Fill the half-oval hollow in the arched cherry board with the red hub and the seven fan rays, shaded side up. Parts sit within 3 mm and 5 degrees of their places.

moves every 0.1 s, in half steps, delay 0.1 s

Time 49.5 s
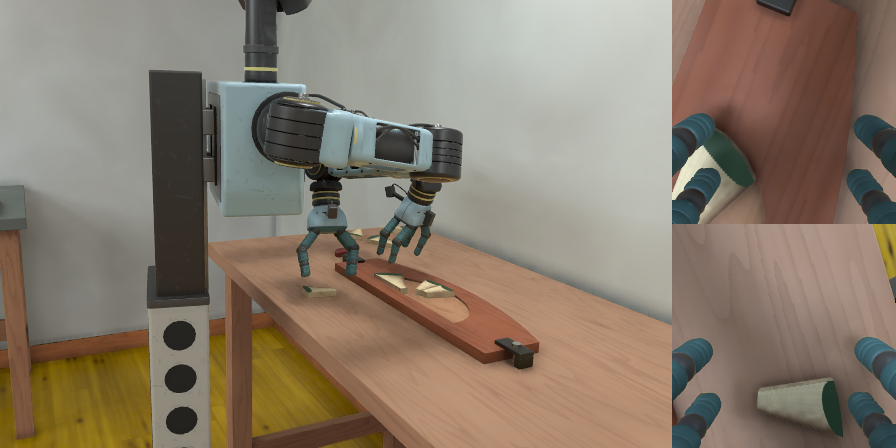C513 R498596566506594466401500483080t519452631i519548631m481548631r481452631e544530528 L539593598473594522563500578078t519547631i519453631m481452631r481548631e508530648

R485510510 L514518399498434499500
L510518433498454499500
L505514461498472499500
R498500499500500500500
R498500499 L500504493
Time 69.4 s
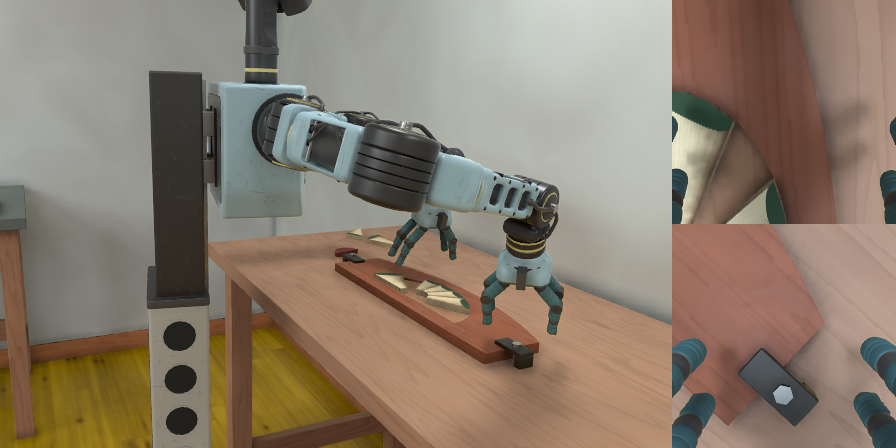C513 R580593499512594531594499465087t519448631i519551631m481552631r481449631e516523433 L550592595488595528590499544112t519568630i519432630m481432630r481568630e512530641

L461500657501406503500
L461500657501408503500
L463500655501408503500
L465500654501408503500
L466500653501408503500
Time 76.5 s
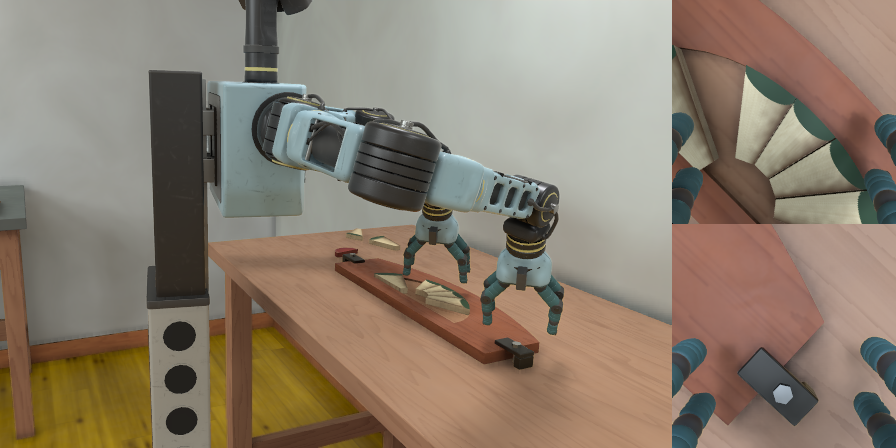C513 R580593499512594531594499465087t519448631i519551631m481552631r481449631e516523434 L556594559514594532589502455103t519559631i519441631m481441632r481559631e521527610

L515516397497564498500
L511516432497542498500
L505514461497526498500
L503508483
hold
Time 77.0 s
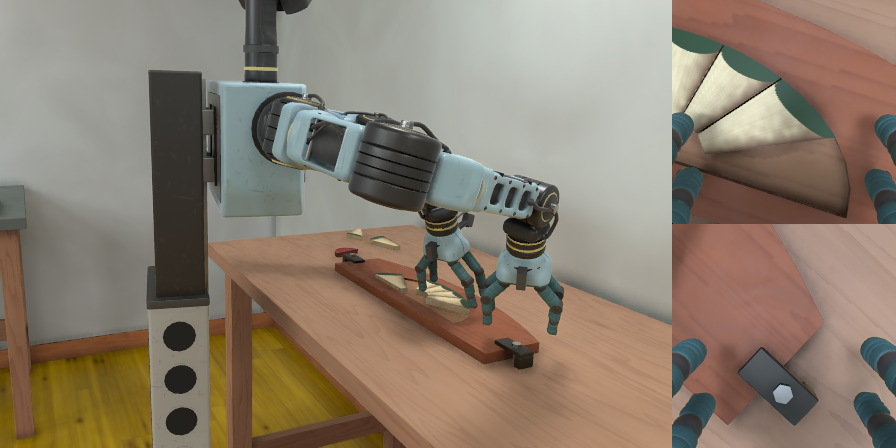C513 R580593499512594531594499465087t519448631i519551631m481552631r481449631e516523434 L559596542525594524568501427103t519559631i519441631m481441632r481559631e520529600

hold
hold
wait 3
L497498505
hold
hold
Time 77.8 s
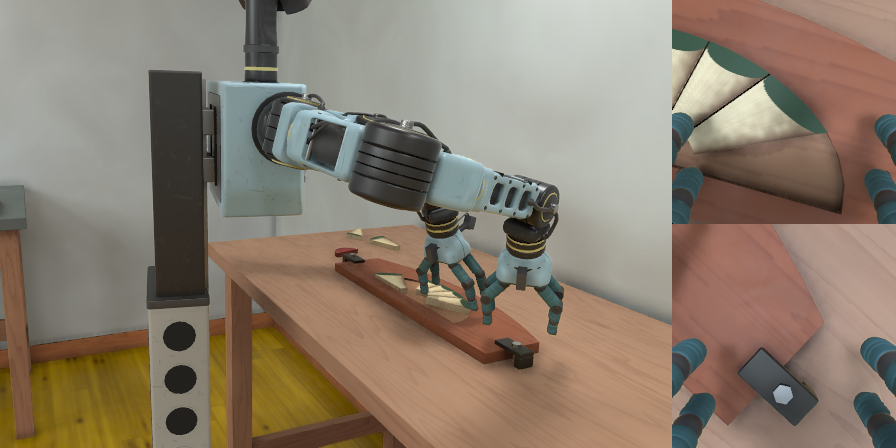C513 R580593499512594531594499465087t519448631i519551631m481552631r481449631e516523434 L560597541526594523566500425103t519559631i519441631m481441632r481559631e520529600

hold
hold
L496502500495506527500
L495508497491510553500
L495512497490510552500
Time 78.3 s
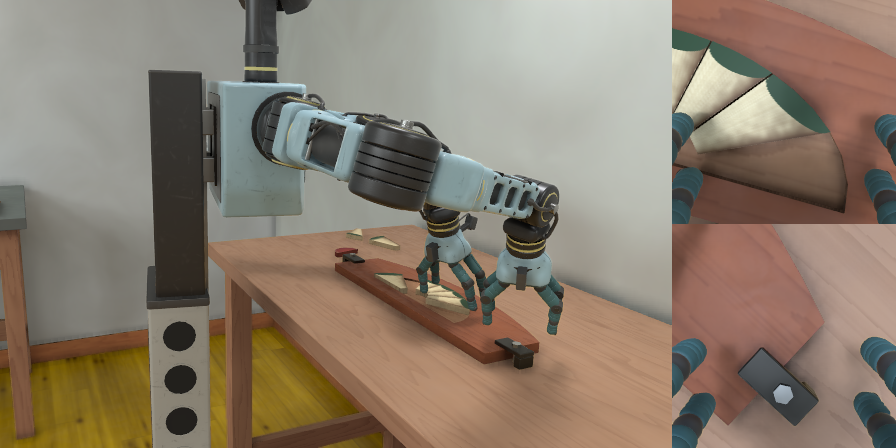C513 R579593499512594531594499465087t519448631i519551631m481552631r481449631e516523434 L559597542520596522565504424103t519559631i519441631m481441632r481559631e520529600

L496516500
L492516505
L489514510
L489510514500500500500
L489506514
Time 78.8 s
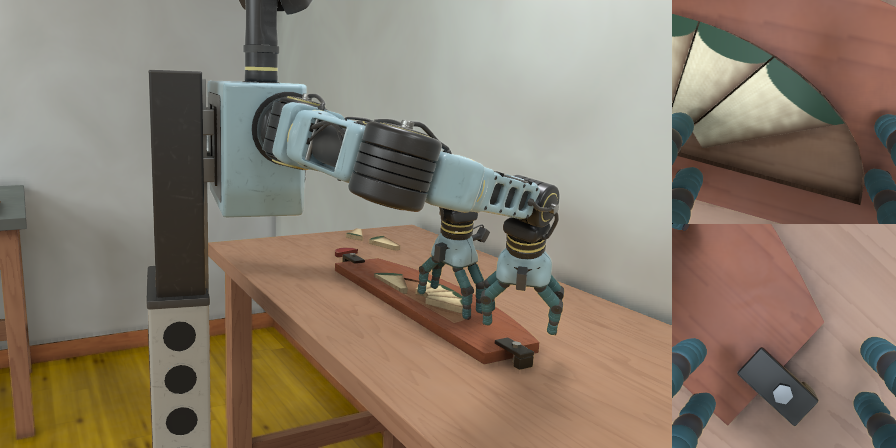C513 R580593499512594531594499465087t519448631i519551631m481552631r481449631e516523434 L558600542502598517561513422103t519559631i519441631m481441632r481559631e519533598

L492506509
L494506506
L496506502
L497506501
L498506499
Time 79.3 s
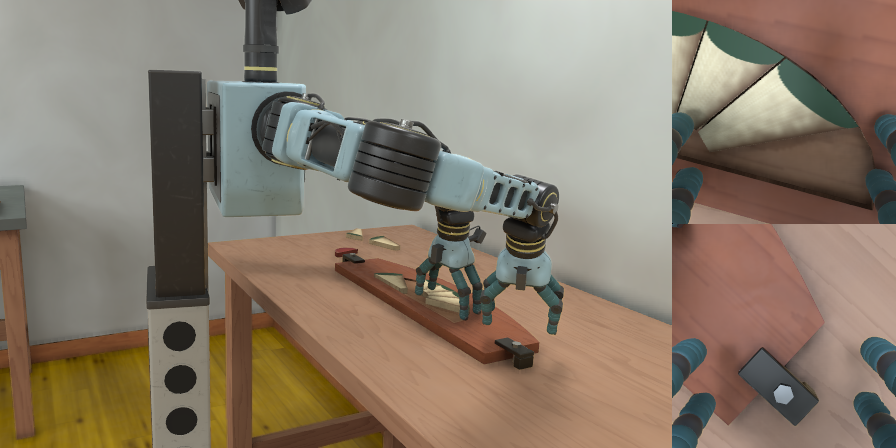C513 R579593499512594531594499465087t519448631i519551631m481552631r481449631e516523434 L557601543502599517561512422103t519559631i519441631m481441632r481560631e520533600

hold
hold
L498504499
hold
Lr500501500
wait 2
L496500500t500498501i500503501m500503501r500497501
L496496500t500491501i500514502m500514502r500486502
L496486500t500483502i500527502m500527502r500473502
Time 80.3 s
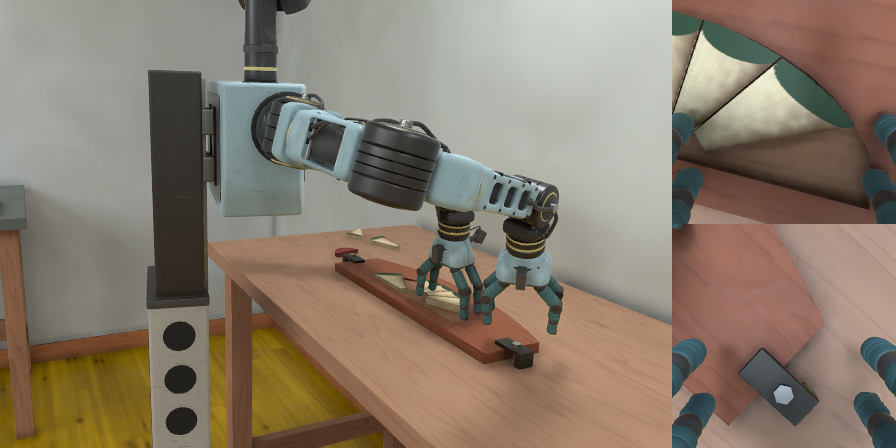C513 R580593499512594531594499465087t519448631i519551631m481552631r481449631e516523434 L557601543502599516561512422100t519558632i519442632m481442632r481557632e520533600

L495476504t500478501i500534500m500534500r500464500
L496468511t500506499i500491498m500491498r500509498
L494466522500504500500m500480497
L488468544501508498500
L483474571502512497500
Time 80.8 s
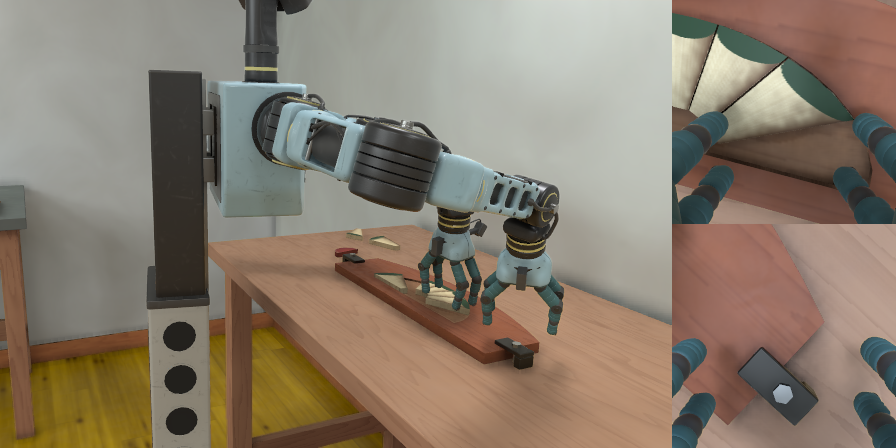C513 R580593499512594531594499465087t519448631i519551631m481552631r481449631e516523434 L557597544502598517561513422081t519551633i519454633m481454633r481546633e520531601

L476482602500516496500
L472490628500520496500t500501499
L467494644501524494500
L465498652501526494500m500499500
L464498653501526494500
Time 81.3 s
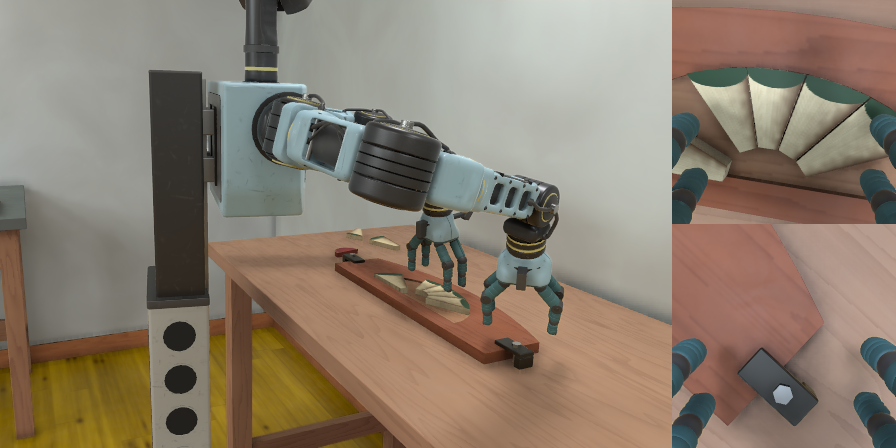C513 R580593499512594531594499465087t519448631i519551631m481552631r481449631e516523434 L553594563508598517552511415097t519557631i519444632m481444631r481556631e519527624

L464498653500526496500
L464498653500526496500
L464498653501526494500
L463498655501526494500
L463498655501524494500
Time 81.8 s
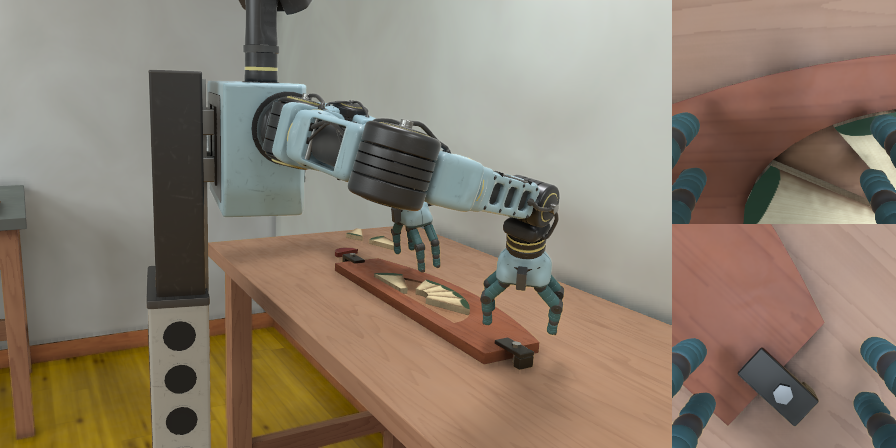C513 R580593499512594531594499465087t519448631i519551631m481552631r481449631e516523433 L547593594515598515535508407097t519557631i519444631m481443631r481556631e505524653

L463498655501524494500
L464498653499526495500
L464500653499526495500
L464500653499526495500
L464498653500524493500
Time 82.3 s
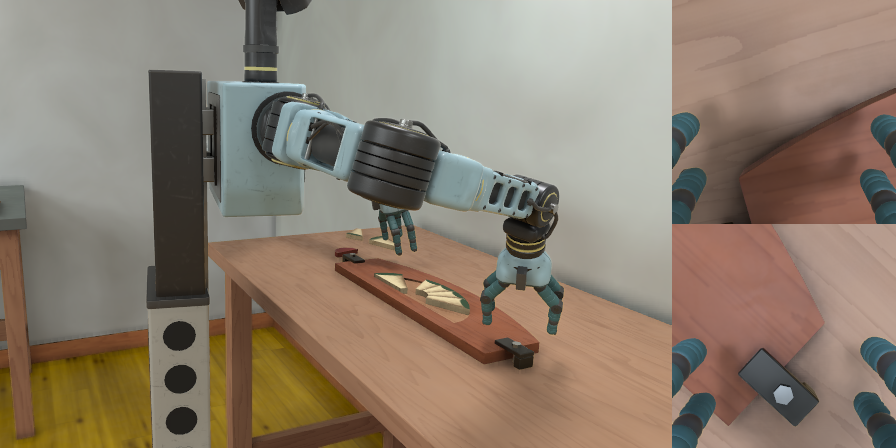C513 R579593499512594531594499465087t519448631i519551631m481552631r481449631e516523434 L539593628523597509517506402097t519557631i519444631m481443631r481556631e469522675

L464498653500524493500
L464498653500526493500
L464498653500526493500
L464498653499526495500
L464498653499526495500
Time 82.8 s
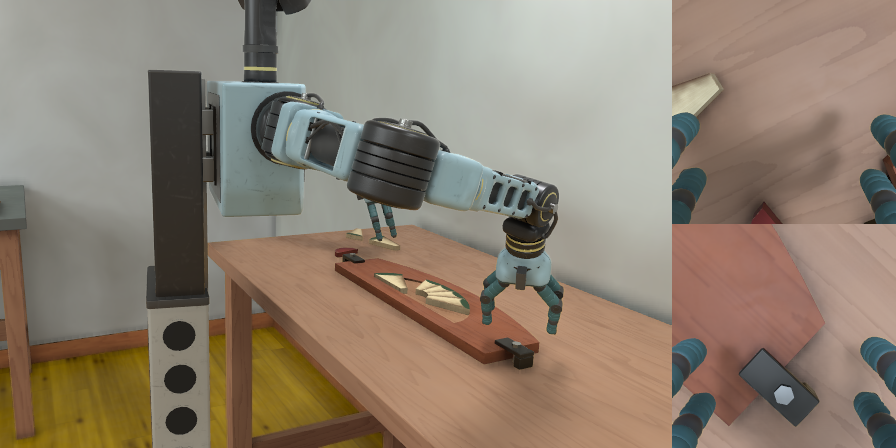C513 R579593499512594531594499465087t519448631i519551631m481552631r481449631e516523434 L533593656528596504501504400097t519557631i519444631m481443631r481556631e447521677

L464498653497526493500
L464500653497526493500
L464506649497524493500
L466512641499524495500
L472518621500520496500
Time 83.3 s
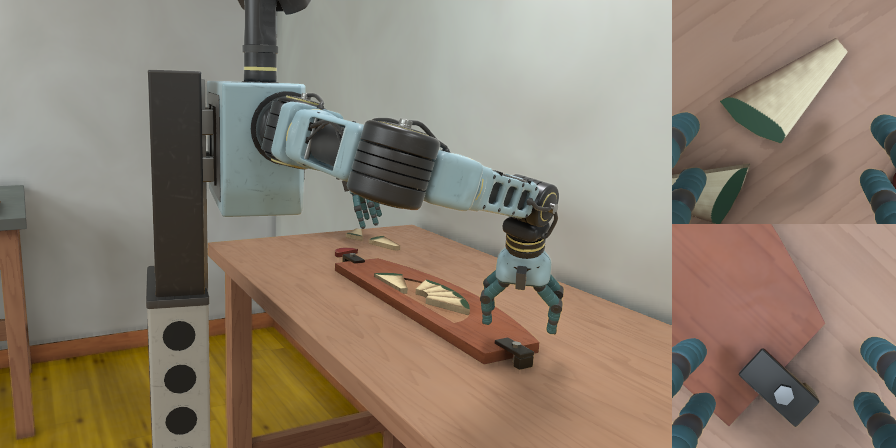C513 R579593499512594531594499465087t519448631i519551631m481552631r481449631e516523434 L526593686531595495483500401097t519557631i519444631m481443631r481556631e436521675

L477520596500516496500
L482520564502512497500
L489516538
hold
hold
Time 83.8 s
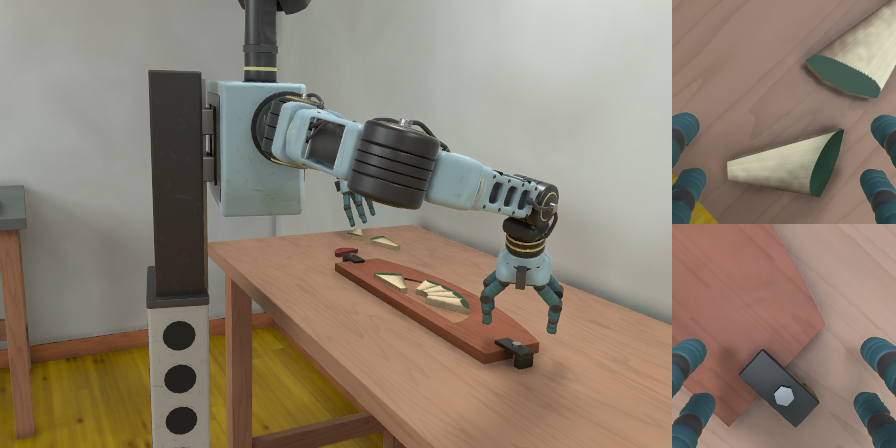C513 R579593499512594531594499465087t519448631i519551631m481552631r481449631e516523434 L522597706533594491472500404097t519557631i519444631m481443631r481556631e440521676

L498500499500500500500
hold
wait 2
L497512498
L496526495
L496538495
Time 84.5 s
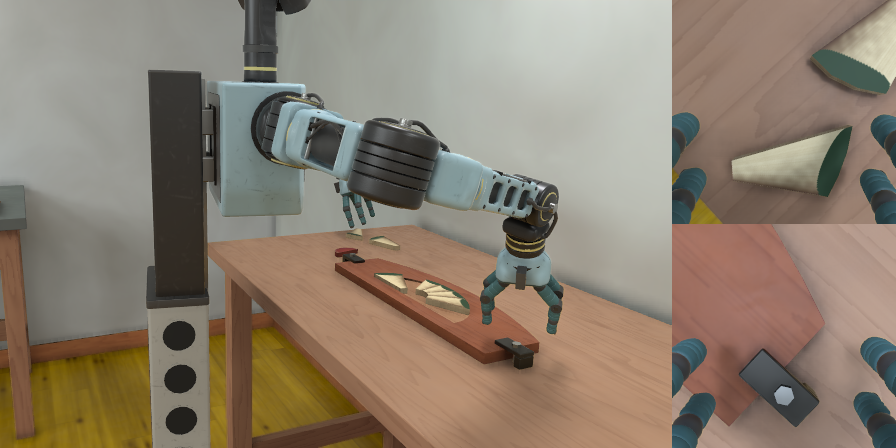C513 R579593499512594531594499465087t519448631i519551631m481552631r481449631e516523434 L522599706533594491472500404097t519557631i519444631m481443631r481556631e440521676

L498540496
L497534498
L497524498
L498514499500500500500
hold
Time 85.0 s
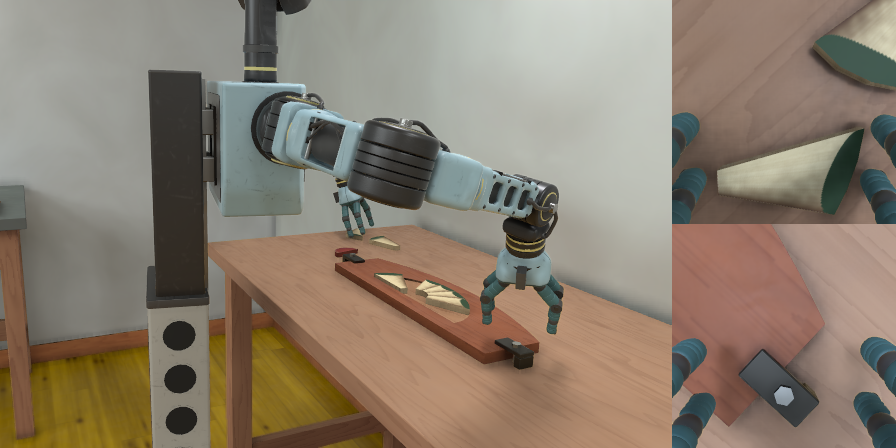C513 R579593499512594531594499465087t519448631i519551631m481552631r481449631e516523434 L521606706533594490472500404097t519557631i519444631m481443631r481556631e442522676

hold
L498498499
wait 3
L499498497
L499498495
hold
hold
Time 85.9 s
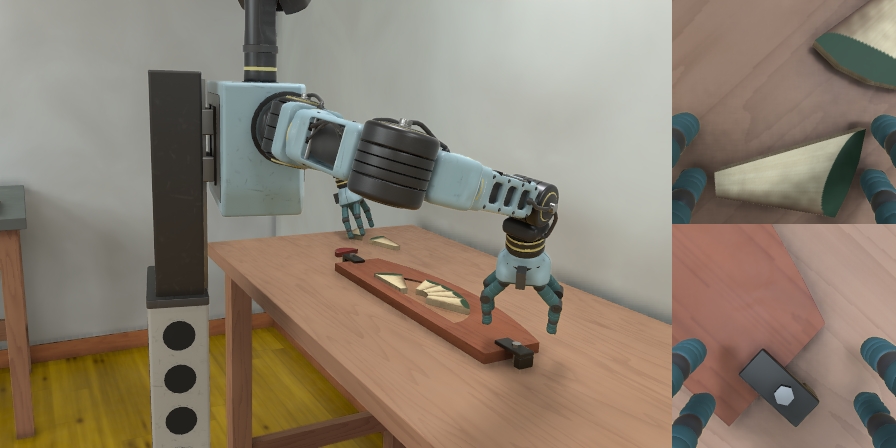C513 R579593499512594531594499465087t519448631i519551631m481552631r481449631e516523434 L521606705533594490472500404097t519557631i519444631m481443631r481556631e443523676

hold
Lt500494500i500504500m500505500r500495500
L500498500
Lt500495500m500505500
L500498500500502500500t500495500i500504500m500505500r500495500
Li500504500m500505500r500495500
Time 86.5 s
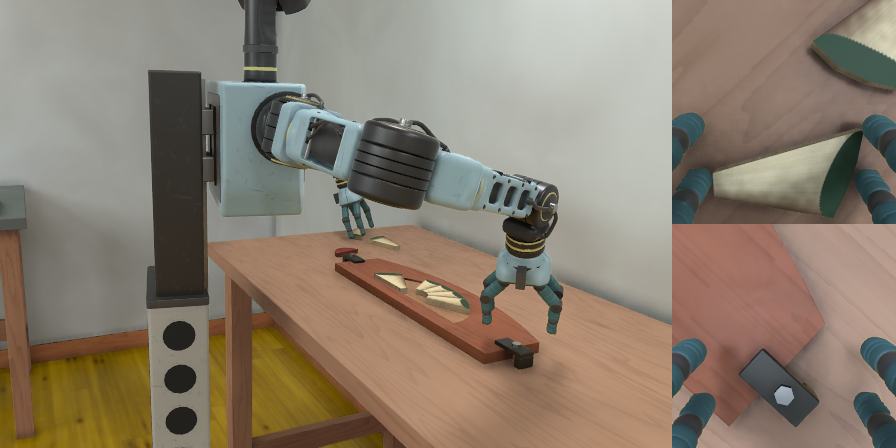C513 R579593499512594531594499465087t519448631i519551631m481552631r481449631e516523434 L522606705533594490472500404088t519551631i519447631m481448631r481552631e443523676

L498498499i500504500
L497490501500500500500t500498500i500501500r500498500
L497480501t500495501i500506501m500508501r500492501
L498466499t500500501i500502500m500502500r500498500
L498454499t500501500m500502500r500498500
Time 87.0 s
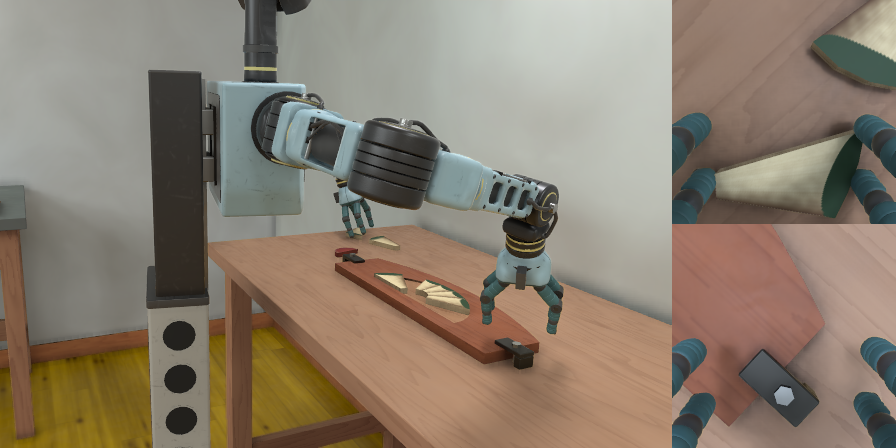C513 R579593499512594531594499465087t519448631i519551631m481552631r481449631e516523434 L522605705533594490471500404079t519546631i519451632m481451631r481549631e442522676

L499446497m500502500r500498500
L498444499m500503500r500497500
L499452497
L498464499m500504501r500496500
L498478499
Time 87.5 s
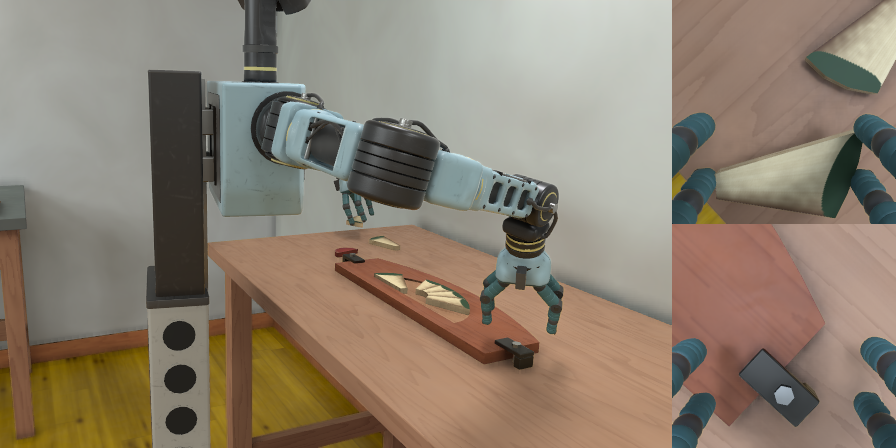C513 R579593499512594531594499465087t519448631i519551631m481552631r481449631e516523434 L521595705533594490471500404078t519547631i519453631m481451631r481549631e439521675

L498488499r500496500
Lm500505500r500496500
Lr500495500
hold
Lm500505500
L499498497500498500500m500506501
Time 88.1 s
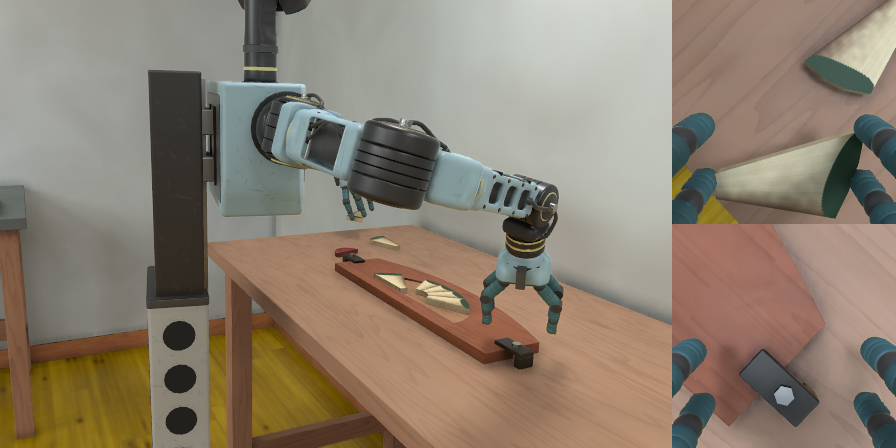C513 R579593499512594531594499465087t519448631i519551631m481552631r481449631e516523434 L521593705533594490471500404078t519547631i519453631m481451631r481549631e438521675

L500498493500496500500r500494501
L502498480500486500500
L507498462500472500500m500507500
L514498438500454500500
L519498411498434499500r500493501
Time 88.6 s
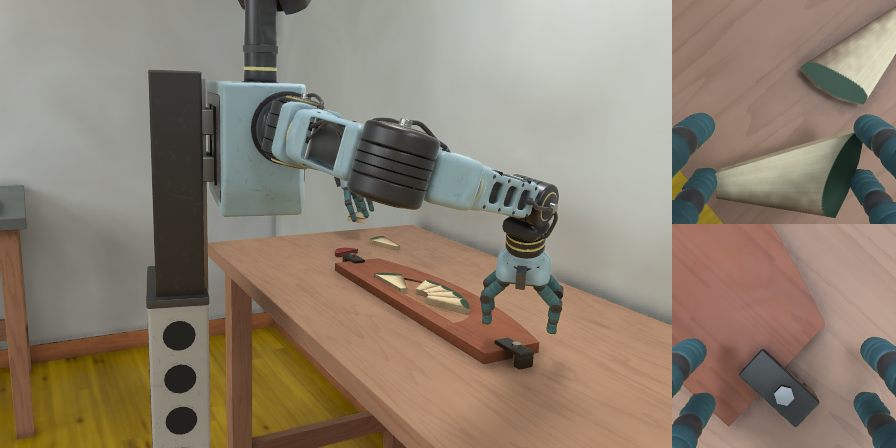C513 R579593499512594531594499465087t519448631i519551631m481552631r481449631e516523434 L522593702533594493481500402078t519547631i519453631m481452631r481549631e437520675

L525498389498418499500
L526498376498408499500m500507500
L529496368499402497500
L525496366499398497500r500492501
L523498365499396497500
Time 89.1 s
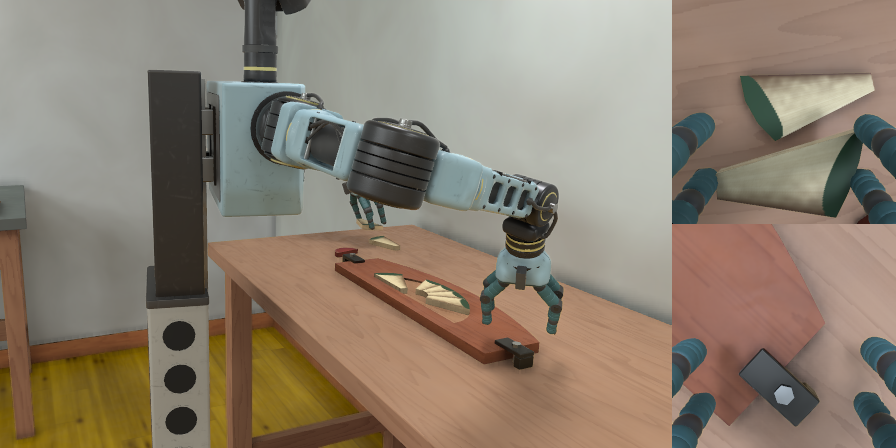C513 R579593499512594531594499465087t519448631i519551631m481552631r481449631e516523434 L527593680531594513538500407079t519547631i519453631m481452631r481549631e436520675

L522498366501396498500r500491500
L523498365501396498500m500508501e639520507
L522498364501398498500e656518494
L520496363501398498500r500491500e665516478
L518498361501398498500
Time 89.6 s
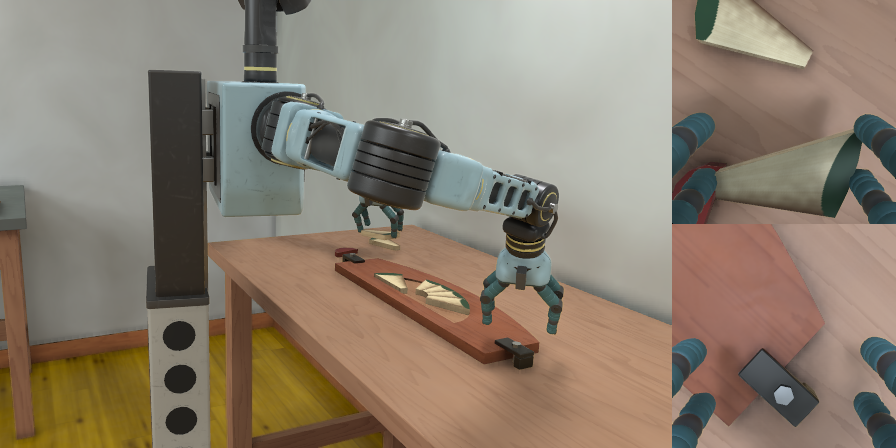C513 R580593499512594531594499465087t519448631i519551631m481552631r481449631e516523434 L532593650513594532592500462079t519547631i519453631m481451631r481548631e464524676

L518498359502396501500m500509501
L519498357502396501500
L518498354500398500500m500510501e642530413
L517498352500398500500r500491500e629506407
L517498352500398500500e614490403
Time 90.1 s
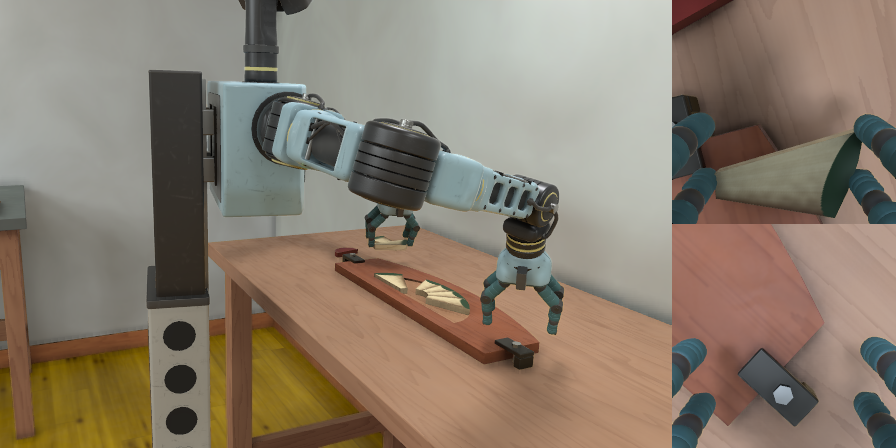C513 R580593499512594531594499465087t519448631i519551631m481552631r481449631e516523434 L536593624491593535597500526079t519547631i519453631m481451631r481548631e490529665

L517498352500398500500e600488399
L521502354500400500500m500511501e584492399
L521508356500402500500m500511500e569506401
L519514371498412499500
L516518393497426501500r500490501
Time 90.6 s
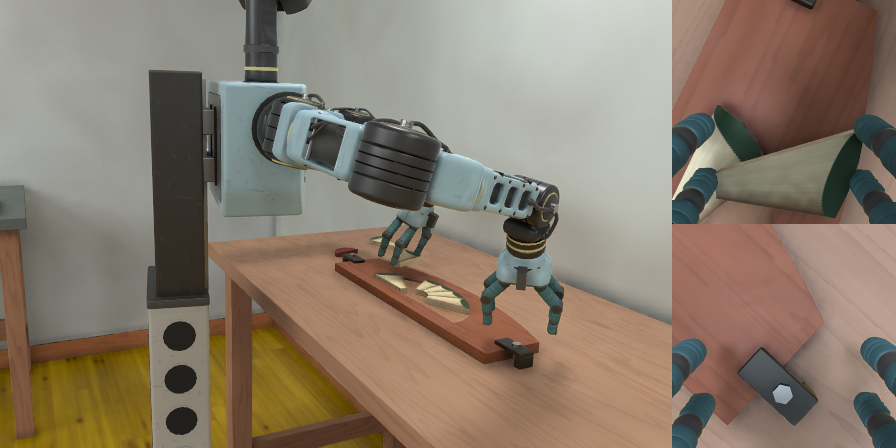C513 R580593499512594531594499465087t519448631i519551631m481552631r481449631e516523433 L539593594470593522558499582079t519547631i519453631m481452631r481548631e510528645

L513518421498444499500
L507516450498464499500m500511500
L504510474498480499500r500489501
L501506491
Lr500488501
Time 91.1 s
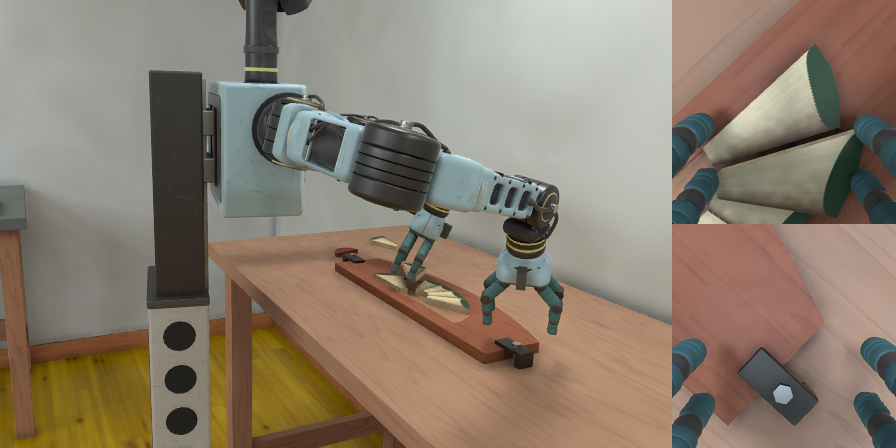C513 R580593499512594531594499465087t519448631i519551631m481552631r481449631e516523433 L542596580464593511529499596079t519547631i519453631m481453631r481549631e515532634

hold
Lr500487500
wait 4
L497500505
Lr500487500
Lm500512501
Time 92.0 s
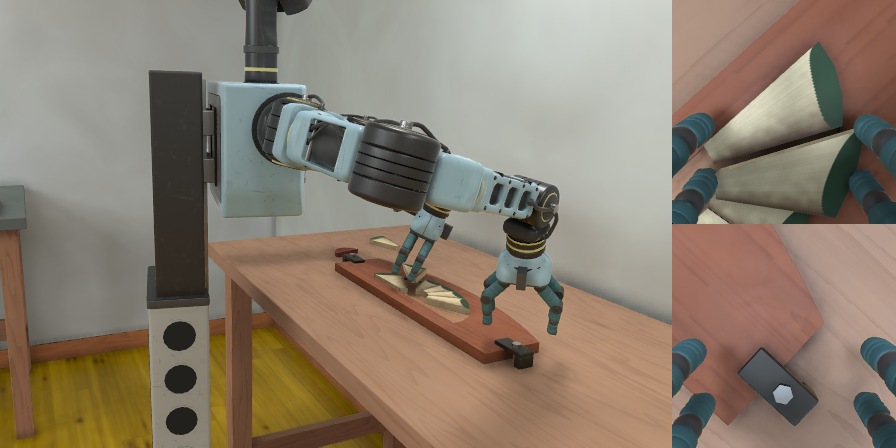C513 R580593499512594531594499465087t519448631i519551631m481552631r481449631e516523433 L542597581464593511529500596079t519547631i519453631m481452631r481548631e515532635

hold
hold
L498508499m500513501
L498516499498502499500
L497520493
L496516491m500514500
